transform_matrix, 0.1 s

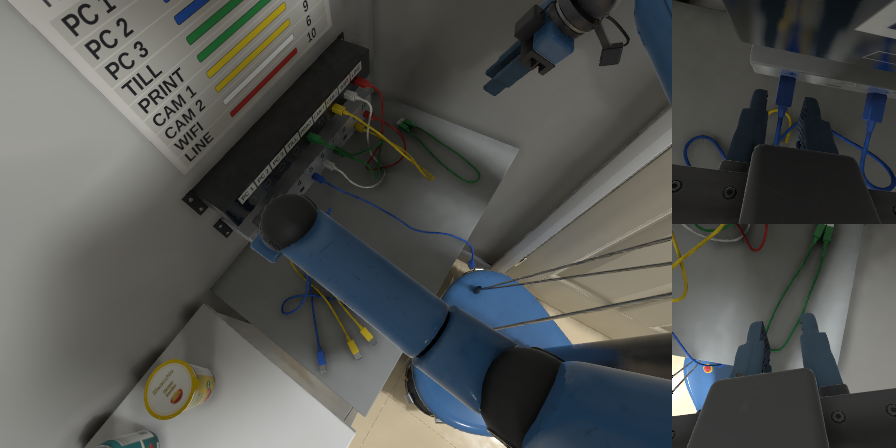R 384 -257 1041, 46 15 -87, 31 -95 0, 28. L 602 186 924, 50 -1 -87, 0 -100 1, 28. Base. Camera 308 269 1464, 34 -29 -90, -81 -57 -13
right matrix: 0.832 0.307 0.463 0.384 0.270 -0.952 0.146 -0.257 0.485 0.003 -0.874 1.041; gripper: 0.028
left matrix: 0.867 0.001 0.498 0.602 0.006 -1.000 -0.009 0.186 0.498 0.011 -0.867 0.924; gripper: 0.028
base: 0.000 0.000 0.000

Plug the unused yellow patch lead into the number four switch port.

right matrix: 0.831 0.307 0.463 0.383 0.270 -0.952 0.146 -0.257 0.486 0.004 -0.874 1.041
left matrix: 0.876 0.055 0.478 0.584 0.067 -0.998 -0.008 0.186 0.477 0.039 -0.878 0.946
